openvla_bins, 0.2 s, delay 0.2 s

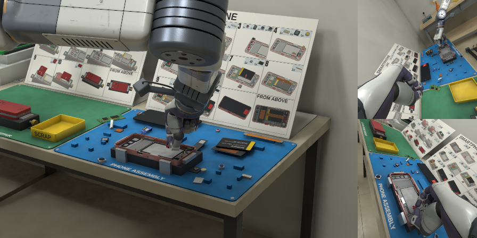R -14 61 1271, -11 90 41, -13 -42 90, 0, tips 17 36 106, 19 53 108, 6 44 64, -10 42 57, -22 41 52. L -297 -222 1515, 19 95 25, -93 9 35, 0, tips 14 -39 123, 21 -48 125, 4 -49 124, -12 -51 122, -28 -53 110. Base. Camera 561, -1 -93 -36

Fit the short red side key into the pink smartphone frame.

119 127 130 127 148 138 0 128 128 128 128 128 128 128 128 128 128 128 128 128 128 128 128 128 128 128 128 128 0 128 128 128 128 128 128 128 128 128 128 128 128 128 128 128 128 128 128
